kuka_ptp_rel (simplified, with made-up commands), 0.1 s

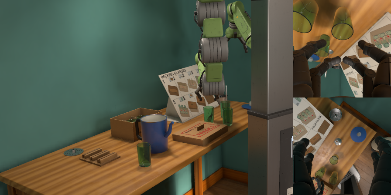R joints 7 -28 89 76 107 149 -131, 490 -292 374, 35 -23 -91, -55 -84 -1, 126, tips 18 -74 147, 18 74 147, -18 74 147, -18 -74 147. L joints -32 -29 43 96 36 -99 -71, 412 -41 152, 33 -33 -88, 70 72 0, 62, tips 19 39 146, 18 -39 147, -18 -9 141, -18 9 141. Torso joints 821. Base. Camera -1169 1215 640, 85 -47 -23, -50 -87 -7

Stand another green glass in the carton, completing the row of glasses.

L: PTP_REL {A1 -0.23, A2 0.44, A3 -1.29, A4 -0.64, A5 -1.37, A6 2.39, A7 -1.05}
L: GRIP(64.9)
L: SET_thumb({thumb_x 0.0, thumb_y 4.0, thumb_z 0.0})
L: SET_index({index_x 0.0, index_y -4.0, index_z 0.0})
L: SET_middle({middle_x 0.0, middle_y -4.0, middle_z 0.0})
L: SET_ring({ring_x 0.0, ring_y 4.0, ring_z 0.0})
